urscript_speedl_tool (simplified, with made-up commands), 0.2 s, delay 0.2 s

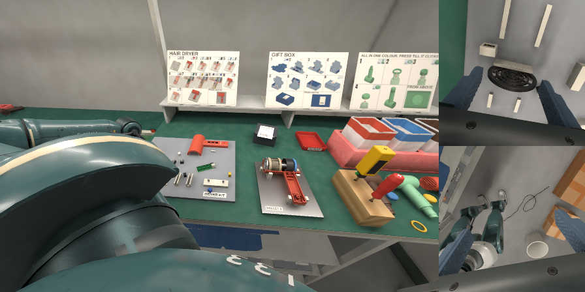R 394 148 -139, 0 100 0, 68 0 -73, 110. L -293 462 402, 0 100 -1, 9 1 100, 75. Base. Head 47 39. Camera 522, 0 63 78, 100 0 0

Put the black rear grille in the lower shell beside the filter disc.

right: speedl(in_tool([0.000, 0.000, 0.000, 0.00, 0.00, 0.00]), a=5)
right: rq_move(0)
left: speedl(in_tool([0.000, 0.000, 0.000, 0.00, 0.00, 0.00]), a=5)
left: rq_move(173)
set_base([0.000, 0.000, 0.00])
set_head([0.00, 0.00])
